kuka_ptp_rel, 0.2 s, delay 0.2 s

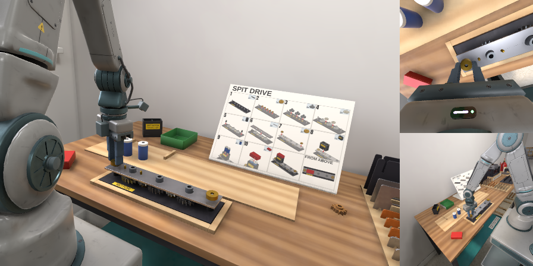R joints -26 20 -2 132 1 29 39, 392 147 915, 0 0 -100, -29 -96 0, 27. Torso joints 532. Base. Camera -69 -311 1220, 87 38 -32, 43 -90 9

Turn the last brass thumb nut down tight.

PTP_REL {A1 -2.47, A2 0.12, A3 -2.80, A4 -0.03, A5 2.04, A6 0.10, A7 9.77}
GRIP(19.0)
